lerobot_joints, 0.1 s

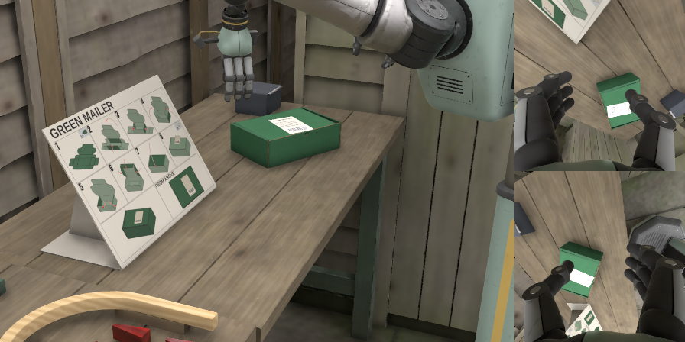R joints 133 44 -123 124 -67 15 -26, 488 -209 247, 18 4 -98, -96 -21 -18, 79, tips 0 -49 145, 23 48 146, 0 48 147, -23 47 147. L joints 123 48 -116 107 -74 15 -59, 550 254 242, 15 -7 -99, 88 -45 17, 80, tips 0 50 145, 23 -48 147, 0 -49 147, -23 -48 147. Torso joints 725. Base. Camera -632 1334 702, 66 -65 -39, -70 -71 1
{"right_j1.pos": 133.4, "right_j2.pos": 44.1, "right_j3.pos": -123.2, "right_j4.pos": 123.6, "right_j5.pos": -67.2, "right_j6.pos": 14.9, "right_j7.pos": -25.9, "right_grip.pos": 63, "right_thumb_x.pos": 0.0, "right_thumb_y.pos": -49.2, "right_thumb_z.pos": 144.7, "right_index_x.pos": 23.0, "right_index_y.pos": 48.0, "right_index_z.pos": 146.2, "right_middle_x.pos": 0.0, "right_middle_y.pos": 47.7, "right_middle_z.pos": 146.8, "right_ring_x.pos": -23.0, "right_ring_y.pos": 47.4, "right_ring_z.pos": 146.6, "left_j1.pos": 122.7, "left_j2.pos": 47.7, "left_j3.pos": -115.6, "left_j4.pos": 107.3, "left_j5.pos": -74.3, "left_j6.pos": 15.0, "left_j7.pos": -58.6, "left_grip.pos": 64, "left_thumb_x.pos": 0.0, "left_thumb_y.pos": 49.6, "left_thumb_z.pos": 145.2, "left_index_x.pos": 23.0, "left_index_y.pos": -48.5, "left_index_z.pos": 146.9, "left_middle_x.pos": 0.0, "left_middle_y.pos": -48.5, "left_middle_z.pos": 146.9, "left_ring_x.pos": -23.0, "left_ring_y.pos": -47.7, "left_ring_z.pos": 146.6, "t1.pos": 724.8, "forward.pos": 0.0, "left.pos": 0.0, "turn_left.pos": 0.0}

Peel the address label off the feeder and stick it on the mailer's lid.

{"done": true}
